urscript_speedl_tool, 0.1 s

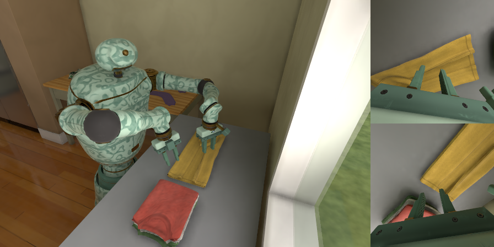R -53 617 684, 24 97 -10, 83 -15 54, 35. L 109 607 754, 1 100 0, -85 1 -53, 36. Base. Camera 710, 0 53 85, 100 0 0

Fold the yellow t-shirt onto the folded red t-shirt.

speedl(in_tool([0.018, -0.003, 0.000, 0.06, 0.10, -0.63]), a=5) # right
rq_move(174) # right
speedl(in_tool([0.084, 0.075, 0.006, -0.01, -0.07, -0.55]), a=5) # left
rq_move(171) # left
set_base([0.000, 0.000, 0.00])
